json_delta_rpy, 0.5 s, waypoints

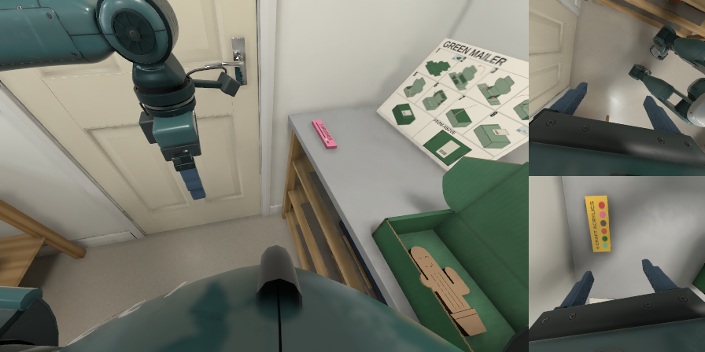R 335 -699 144, 1 1 -100, -54 84 0, 86. L 351 141 186, 0 0 -100, -94 -35 0, 100. Base. Head 3 47. Camera 109 4 435, 68 4 -73, 5 -100 0

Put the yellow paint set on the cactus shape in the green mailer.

{"right": {"position": {"x": -45.9, "y": -62.6, "z": -52.9}, "rotation": {"roll": -0.6, "pitch": -0.1, "yaw": -10.4}}, "left": {"position": {"x": 0.1, "y": 0.1, "z": -0.1}, "rotation": {"roll": 0.0, "pitch": 0.1, "yaw": -0.1}}}
